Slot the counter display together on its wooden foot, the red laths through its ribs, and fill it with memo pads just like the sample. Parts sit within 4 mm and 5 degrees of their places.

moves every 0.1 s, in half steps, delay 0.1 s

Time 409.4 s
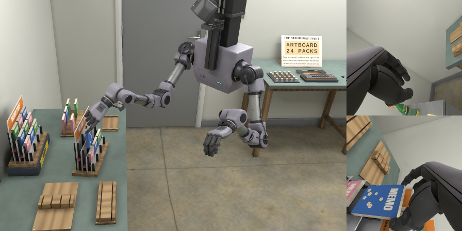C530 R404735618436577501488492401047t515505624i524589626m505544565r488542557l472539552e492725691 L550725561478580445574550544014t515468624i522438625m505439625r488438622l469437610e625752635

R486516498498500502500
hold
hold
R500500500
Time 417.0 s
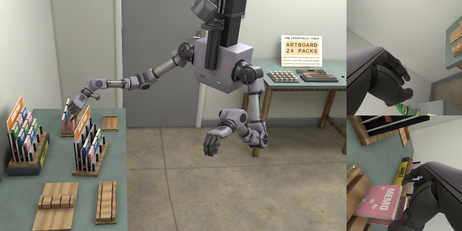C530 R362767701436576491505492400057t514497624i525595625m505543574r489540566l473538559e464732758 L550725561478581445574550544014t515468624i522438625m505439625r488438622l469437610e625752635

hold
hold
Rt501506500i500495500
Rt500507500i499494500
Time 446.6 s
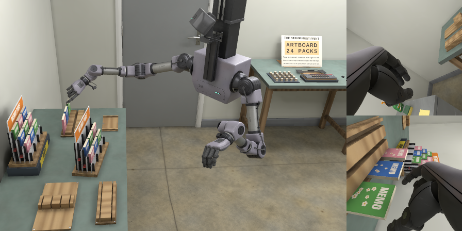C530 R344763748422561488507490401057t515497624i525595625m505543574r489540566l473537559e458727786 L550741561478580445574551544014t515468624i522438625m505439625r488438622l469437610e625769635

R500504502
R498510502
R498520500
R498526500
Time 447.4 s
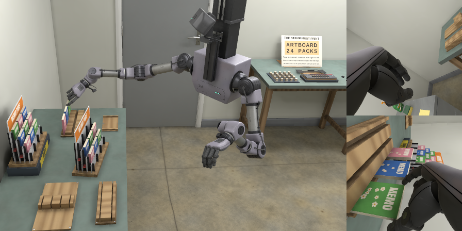C530 R344769748422561488507490401057t515497624i525595625m505543574r489540566l473537559e458728782 L550741561478580445574551544014t515468624i522438625m505439625r488438622l469437610e625769635

hold
R500500500t500505500i500495500
Rt500506500i500494500
Rt500506500i500494500
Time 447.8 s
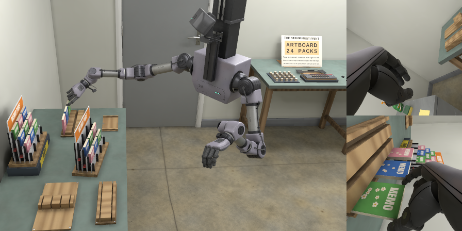C530 R344769748422561488507490401053t515500624i525592625m505543574r489540566l473537559e458728782 L550741561478580445574551544014t515468624i522438625m505439625r488438622l469437610e625769635

Rt500506500i500494500
Rt500501500i500498500
Rt500505500i500495500m500500499
Rt500508501i499492501m500500497r500500497l500500498
hold
Rt500509500i499491500m500500497r500500497l500500497
Rm500500497r500500497
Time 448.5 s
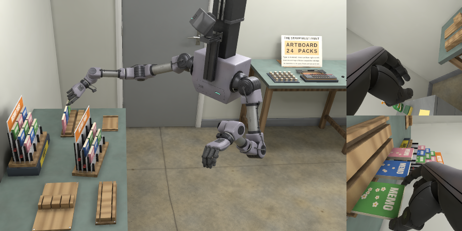C530 R344769748422561488507490401047t515504625i524588626m505543571r489540563l473537557e458728782 L550741561478581445574550544014t515468624i522438625m505439625r488438622l469437610e625769635

Rm500500497l500500498
Rm500500497r500500497l500500498
hold
R500496500m500500497r500501498l500501498
R500490500
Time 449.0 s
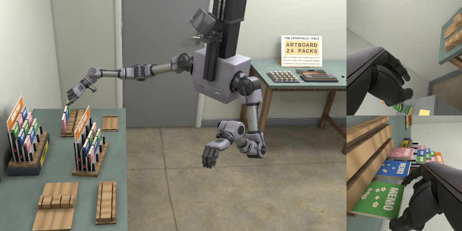C530 R344769748422561488507490401047t515504624i524588626m505543567r489540559l473537554e458728782 L550741561478581445574550544014t515468624i522438625m505439625r488438622l469437610e625769635

R500480500
R500470502t501509500m500501499r500501499l500501499
R500462500
R500462500
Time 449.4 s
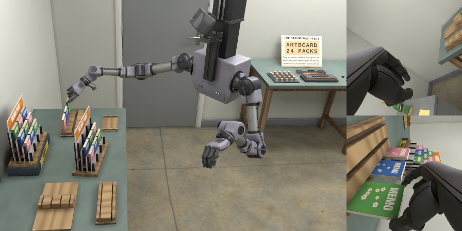C530 R344764748422561488507490401047t515504624i524588626m505544565r488542558l473539553e458727784 L550741561478581445574550544014t515468624i522438625m505439625r488438622l469437610e625769635

R500470500
hold
hold
R500500500
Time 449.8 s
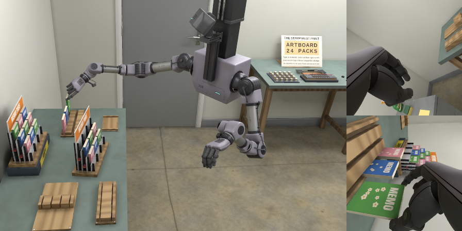C530 R344759748422561488507490401047t515504624i524588626m505544565r488542557l472539552e458725787 L550741561478581445574550544014t515468624i522438625m505439625r488438622l469437610e625769635

hold
hold
Rt502509501i499492500
hold
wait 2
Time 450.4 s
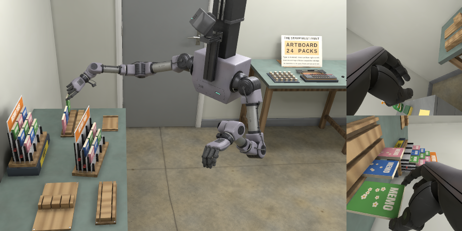C530 R344759748422561488507490401047t515504624i524588626m505544565r488542557l472539552e458725787 L550741561478581445574550544014t515468624i522438625m505439625r488438622l469437610e625769635

hold
R490484500500502502500
R478466497
R469442479497504504500
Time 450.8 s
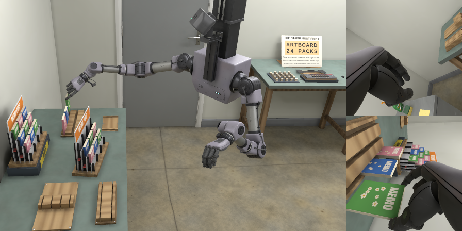C530 R343757748421560489506490401047t516504625i524588626m505544565r488542557l472539552e458725786 L550741561478581445574550544014t515468624i522438625m505439625r488438622l469437610e625769635

R468428457495508503500
R483428429495508503500
R502438407497508504500
R520454396500508502500
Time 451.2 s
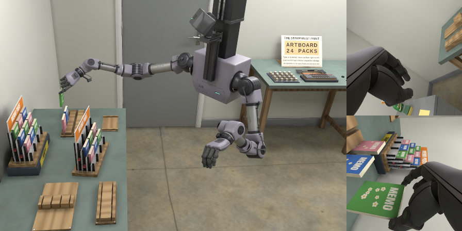C530 R338742737420559491502487401047t516504625i524588626m505544565r488542557l472539552e454724777 L550741561478580445574550544014t515468624i522438625m505439625r488438622l469437610e625769635

R533466394500506502500
R541472391500506502500
R549480396500508500500
R559488406502508498500
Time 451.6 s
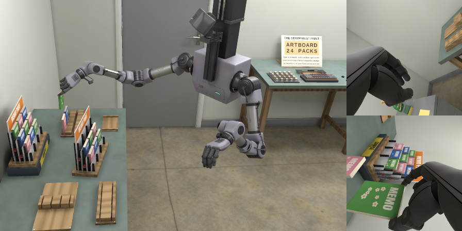C530 R345735714419558495497487401047t516504625i524588626m505544565r488542557l472539552e455732768 L550741561478580445574550544014t515468624i522438625m505439625r488438622l469437610e625769635

R565494421505508497500
R555500448503506496500
R539502472502504498500
R520502489
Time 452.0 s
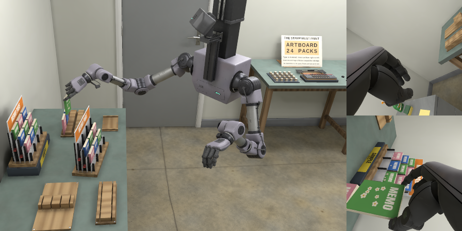C530 R358734699420560501491490401047t516504625i524588626m505544565r488542557l472539552e459742759 L550741561478580445574550544014t515468624i522438625m505439625r488438622l469437610e625769635

hold
hold
Rt500509500
B500500501
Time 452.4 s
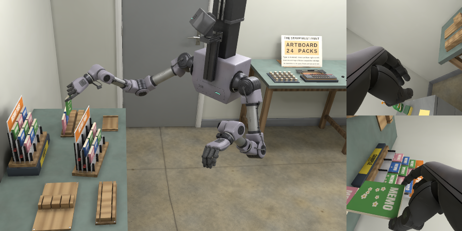C530 R360734698420560501491490401047t516504625i524588626m505544565r488542557l472539552e460743758 L550741561478581445574550544014t515468624i522438625m505439625r488438622l469437610e625769635

B497503511
B492508528
B487512544
B485514550
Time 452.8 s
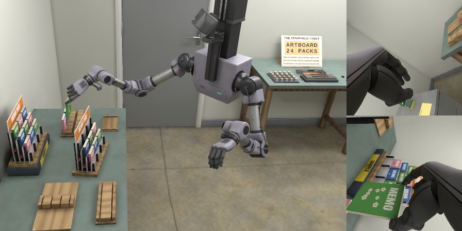C530 R363734687420560497497490401047t515504624i524588626m505544565r488542557l472539552e461743754 L561741560481581444572551548014t515468624i522438625m505439625r488438622l469437610e630769637

B486513547
B490510534
B495504515
hold
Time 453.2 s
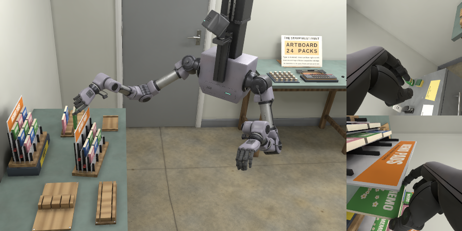C530 R378735661421560487509490401047t515504624i524588626m505544565r488542557l472539552e465743738 L590741560488581442565550556014t515468624i522438625m505439625r488438622l469437610e649769646

R495496502500500500500
R497498501
hold
hold
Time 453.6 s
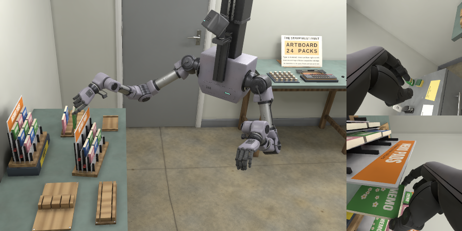C530 R377734662421560488508490401047t515504624i524588626m505544565r488542557l472539552e465743738 L588741560488580442566551556014t515468624i522438625m505439625r488438622l469437610e649769646

hold
hold
R501482492
R504460482500502500500
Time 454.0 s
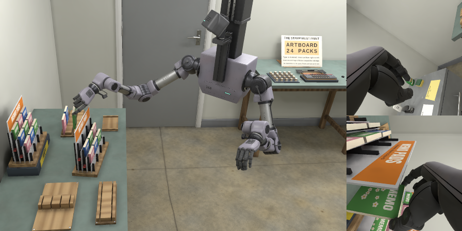C530 R377734662421560488508490401047t515504624i524588626m505544565r488542557l472539552e465743738 L588741560488581442566550556014t515468624i522438625m505439625r488438622l469437610e649769646

R507430467500504500500
R512412453499504502500
R521400444499506502500
R532404439500506500500
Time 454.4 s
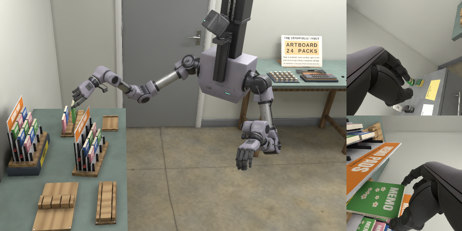C530 R379718654420560489506490401047t515504624i524588626m505544565r488542557l472539552e464739726 L588741560488580442565550556014t515468624i522438625m505439625r488438622l469437610e649769646

R542416432500506500500
R553430425499508502500
R564452418499508502500
R567480415500508500500
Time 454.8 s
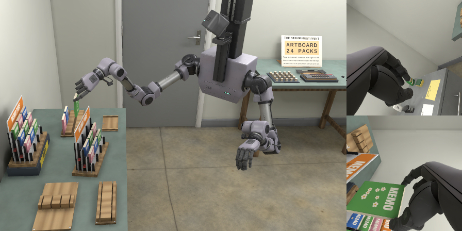C530 R389701639420559493501489401047t515504624i524588626m505544565r488542557l472539552e469730703 L588741560488580442565550556014t515468624i522438625m505439625r488438622l469437610e649769646

R561518421500510500500
R553550425502508501500
R534578438502506501500
R512588453500506500500
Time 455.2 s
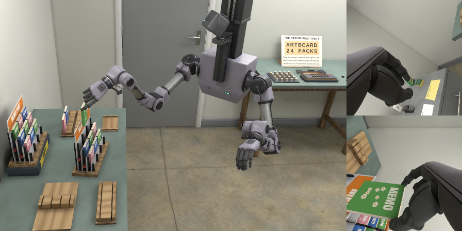C530 R401707622420559498495490401047t515504624i524588626m505544565r488542557l472539552e483731686 L588741560488580442566550556014t515468624i522438625m505439625r488438622l469437610e649769646

R497578472
R491562482500502500500
R486544491500502500500
R485532495
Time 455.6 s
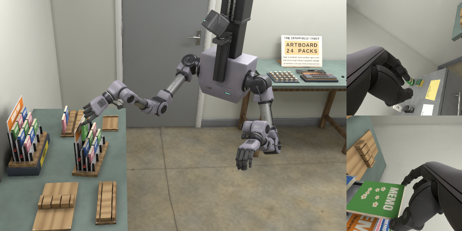C530 R400723617420560501492490401047t515504624i524588626m505544565r488542557l472539552e488737686 L588741560488581442566550556014t515468624i522438625m505439625r488438622l469437610e649769646

R484522499
R483516500
R485512501
R491506501
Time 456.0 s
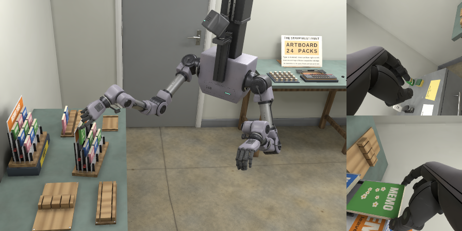C530 R397728616420560501492490401047t515504624i524588626m505544565r488542557l472539552e488737687 L588741560488581442566550556014t515468624i522438625m505439625r488438622l469437610e649769646

R496502501
hold
hold
hold
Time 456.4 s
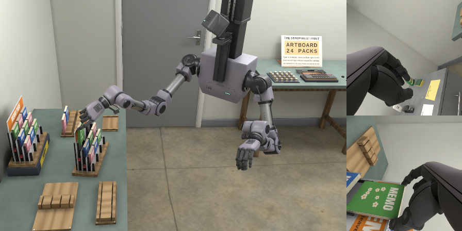C530 R396728616420560501492490401047t515504624i524588626m505544565r488542557l472539552e487737687 L588741560488581442566550556014t515468624i522438625m505439625r488438622l469437610e649769646

R500508500499500497500
R498518499498502495500
R498528499t502509500
R498530499
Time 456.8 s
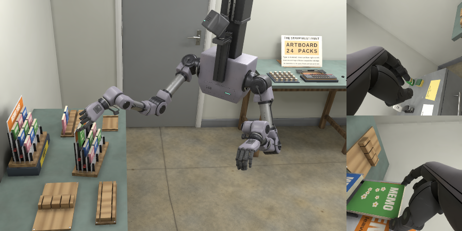C530 R396731616421561501491489401047t515504624i524588626m505544565r488542557l472539552e487738688 L588741560488581442566550556014t515468624i522438625m505439625r488438622l469437610e649769646

R500528500
R500522500
R500512500
hold
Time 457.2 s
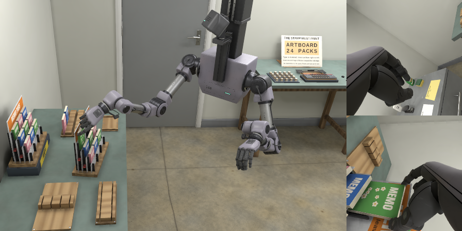C530 R396737616421561501491489401047t516504624i524588626m505544565r488542557l472539552e488740689 L588741560488581442566550556014t515468624i522438625m505439625r488438622l469437610e649769646

hold
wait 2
R500512500
R498526499
R498538499
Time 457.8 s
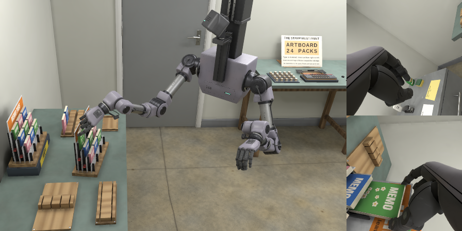C530 R396737616421561501491489401047t516504624i524588626m505544565r488542557l472539552e488741689 L588741560488580442565551556014t515468624i522438625m505439625r488438622l469437610e649769646

R498540499
R500534500
R500520500t500509500
R500510500
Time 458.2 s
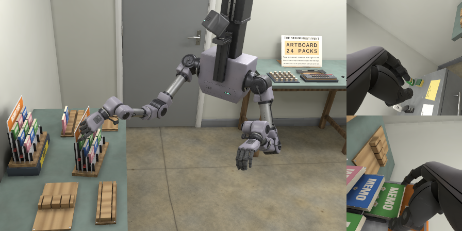C530 R395745616421561501491489401047t516504624i524588626m505544565r488542557l472539552e489744691 L588741560488581442566550556014t515468624i522438625m505439625r488438622l469437610e649769646

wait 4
Rt501504500i500496500
Rt501500500i500499500
Rt500499500i500501500
hold
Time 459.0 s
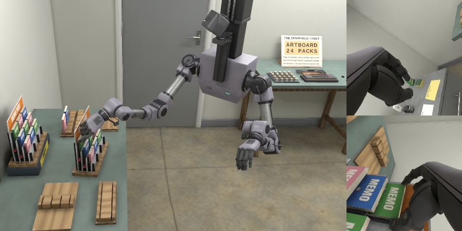C530 R395747616421561501491489401049t515503624i524590625m505544565r488542557l472539552e489744691 L588741560488581442566550556014t515468624i522438625m505439625r488438622l469437610e649769646

R500500500t500499500i500501500
Rt500499500i500501500
Rt500495500i500505500
Rt500496500m500499505r500499504l500499503
Ri500503500m500499507r500499505l500499505
Rm500499507r500498506
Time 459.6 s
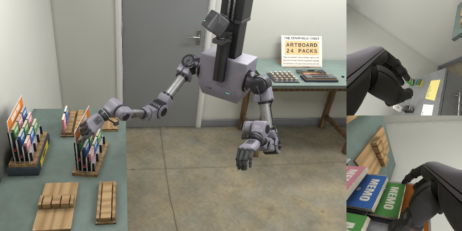C530 R395747616421561501491489401055t515499624i525595625m505544567r488541560l473538554e489744691 L588741560488581442566550556014t515468624i522438625m505439625r488438622l469437610e649769646

Rm500500504r500499505l500499504
Rm500500503
hold
hold
R506488500t500499500
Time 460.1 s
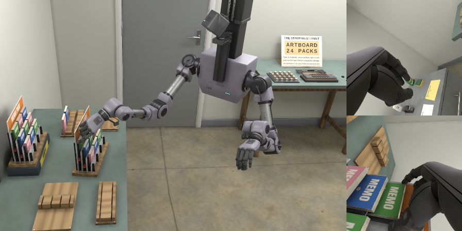C530 R395747616421561501491489401055t515499624i525595625m505543574r489540566l473537559e489744691 L588741560488581442566550556014t515468624i522438625m505439625r488438622l469437610e649769646

R513476500
R523458501
R527442507500498500500
R513426524501494498500
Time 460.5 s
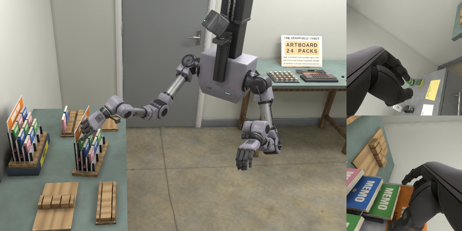C530 R398741616421561501491489401056t514498624i525595625m505543574r489540566l473537559e490744690 L588741560488581442566550556014t515468624i522438625m505439625r488438622l469437610e649769646

R491416544503492499500
R462430563503490499500
R438448576503488497500
R422484585503488497500
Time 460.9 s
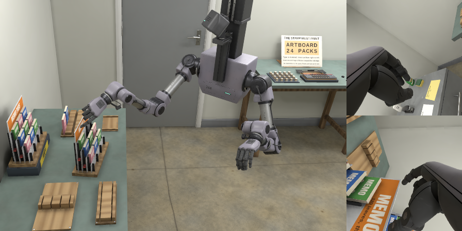C530 R397726624421562497497490401056t514498624i525595625m505543574r489540566l473537559e484741693 L588741560488580442566551556014t515468624i522438625m505439625r488438622l469437610e650769646

R416510585501488498500
R420534585500486500500
R425546584500486500500
R430558588500488500500
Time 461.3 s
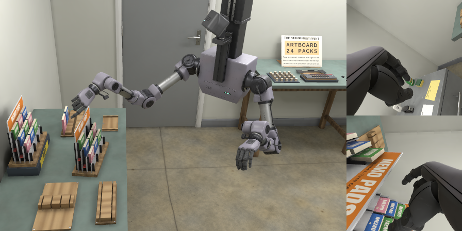C530 R380726642423563490506492401056t514498624i525595625m505543574r489540566l473537559e469738711 L588741560488581442565551556014t515468624i522438625m505439625r488438622l469437610e650769646

R437562591497488501500
R447566592497488501500
R454572596499488502500
R466570598499488502500
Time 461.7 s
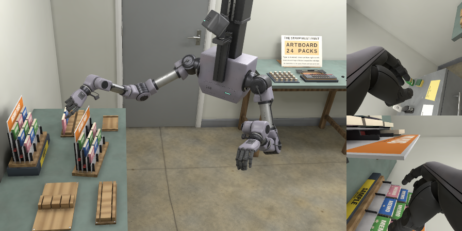C530 R366740662424562483515491402056t514498624i525595625m505543574r489540566l473537559e462737733 L588741560488581442566551556014t515468624i522438625m505439625r488438622l469437610e650769646

R475566597497488501500
R487550576497490501500
R494536553498494499500
R498518525
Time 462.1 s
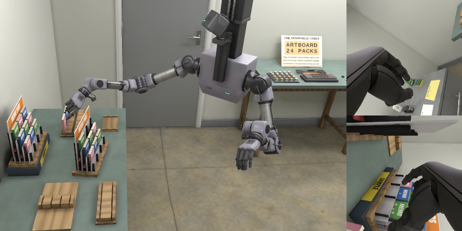C530 R360753681424561476523491403056t514498624i525595625m505543574r489540566l473537559e460735752 L588741560488581442566551556014t515468624i522438625m505439625r488438622l469437610e650769646

R500504506500498500500
hold
R500500500
hold
